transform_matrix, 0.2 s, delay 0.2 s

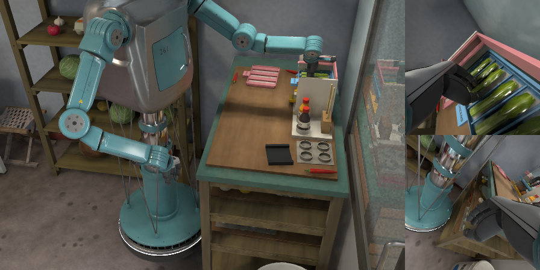R 251 -237 774, 0 0 -100, -10 100 0, 19, tips 15 30 124, 24 64 125, 6 64 126. L 531 478 932, 0 0 -100, 34 -94 0, 14, tips 15 -33 124, 24 -62 125, 6 -62 125. Base. Camera 959 -1175 1836, -42 69 -59, 87 50 -3
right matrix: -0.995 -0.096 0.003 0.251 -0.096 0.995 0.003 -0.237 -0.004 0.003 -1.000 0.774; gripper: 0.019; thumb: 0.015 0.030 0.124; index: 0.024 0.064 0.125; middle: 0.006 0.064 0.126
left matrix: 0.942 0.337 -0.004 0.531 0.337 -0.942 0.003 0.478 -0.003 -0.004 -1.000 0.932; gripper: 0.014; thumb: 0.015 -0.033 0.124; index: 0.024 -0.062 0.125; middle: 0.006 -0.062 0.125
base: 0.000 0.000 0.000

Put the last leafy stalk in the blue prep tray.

left matrix: 0.940 0.340 -0.004 0.532 0.340 -0.940 0.004 0.478 -0.002 -0.005 -1.000 0.930; gripper: 0.000; thumb: 0.015 -0.040 0.123; index: 0.023 -0.059 0.125; middle: 0.006 -0.060 0.124
